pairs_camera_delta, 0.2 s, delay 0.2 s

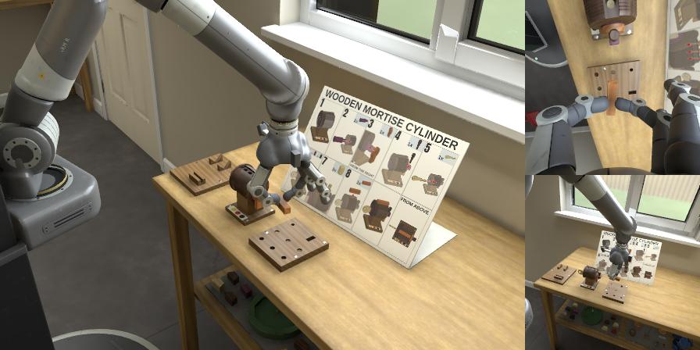R 43 57 1203, 0 85 52, 90 -23 37, 8, tips 0 -18 158, 30 95 176, 0 14 160, -30 95 176. Camera 1597, 0 -85 -52

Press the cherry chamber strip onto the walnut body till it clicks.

position x=-46 y=-68 z=+57 rotation rx=+0.1 ry=-6.1 rz=-3.6 grip=-8 thumb thumb_x=+0 thumb_y=+5 thumb_z=-3 index index_x=+0 index_y=+0 index_z=+0 middle middle_x=+0 middle_y=-8 middle_z=-4 ring ring_x=+0 ring_y=+0 ring_z=+0
